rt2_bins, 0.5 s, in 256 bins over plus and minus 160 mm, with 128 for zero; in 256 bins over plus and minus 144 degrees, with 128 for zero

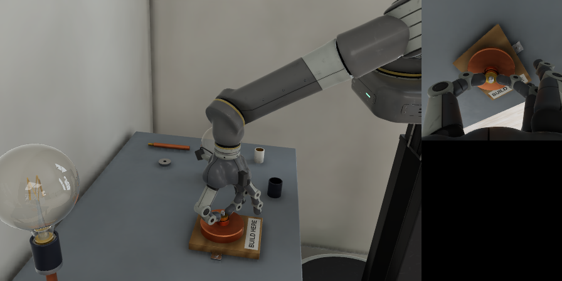R 523 265 59, 0 0 -100, -74 -68 0, 19, tips 0 -24 157, 30 95 176, 0 19 160, -30 94 176. Base. Camera 542 1070 656, 2 -90 -44, -100 -4 4

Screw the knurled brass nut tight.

0 127 129 128 128 128 116 209 128 115 132 128 128 128 128 146 137 128 128 128 128 128 128
